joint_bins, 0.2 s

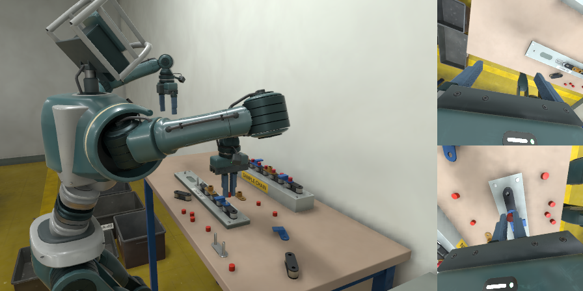R joints 111 46 -115 123 -83 74 -9, 372 -169 934, 0 0 -100, -99 14 0, 14. L joints 128 64 -104 96 109 -108 32, 421 365 1129, 0 0 -100, 0 -100 0, 110. Torso joints 372. Base. Camera -164 -906 1316, 54 80 -25, 83 -56 0

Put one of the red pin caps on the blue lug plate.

125 123 128 127 126 126 133 0 128 128 128 128 128 128 128 255 128 128 128 128
